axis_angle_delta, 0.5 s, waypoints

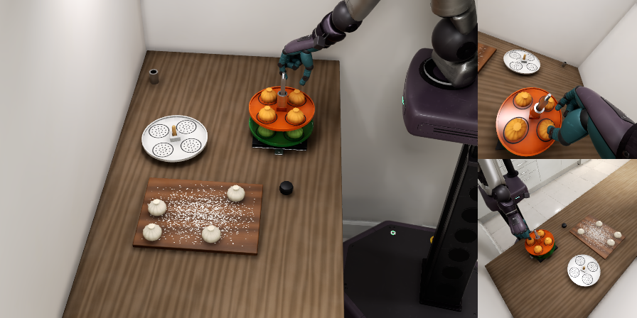R 447 17 168, 3 14 -99, 97 -25 0, 21, tips 15 22 124, 15 72 125, 6 43 74, -10 40 66, -22 39 59. Base. Camera 235 1464 1309, 17 -69 -71, -97 -24 0

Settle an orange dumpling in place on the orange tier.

position: -3.4 0.5 2.6; rotation: -0.97 0.26 -0.01 13.5; thumb: 0.0 0.0 0.0; index: 0.0 0.0 0.0; middle: 0.0 0.0 0.0; ring: 0.0 0.0 -0.1; little: 0.0 0.0 0.0
base: 0.0 0.0 0.0
